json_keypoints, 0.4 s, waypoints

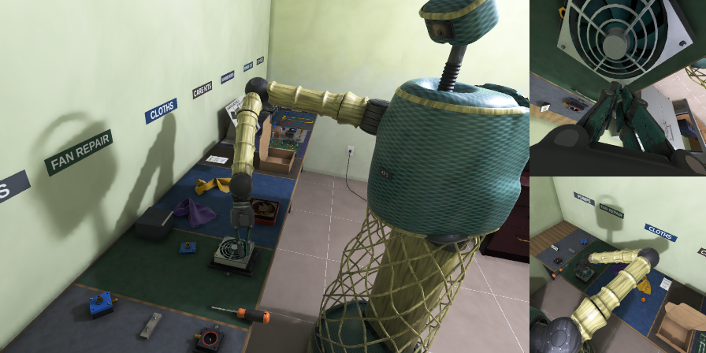R 655 -114 100, 11 50 -86, -98 19 -1, 8. Base. Camera 941 658 858, -36 -80 -48, -92 38 6
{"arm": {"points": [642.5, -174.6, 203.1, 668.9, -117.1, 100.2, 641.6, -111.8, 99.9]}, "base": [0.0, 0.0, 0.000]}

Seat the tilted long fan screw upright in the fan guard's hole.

{"arm": {"points": [647.9, -146.6, 213.4, 669.2, -107.2, 101.4, 644.2, -102.3, 101.2]}, "base": [0.5, 0.0, 0.000]}
